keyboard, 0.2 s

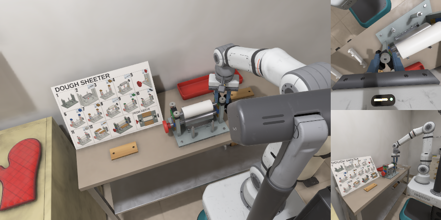R 153 773 709, 0 100 0, -98 0 17, 33. Base. Camera 1697, -8 75 65, 99 10 0

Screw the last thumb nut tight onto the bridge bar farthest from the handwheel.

> q2
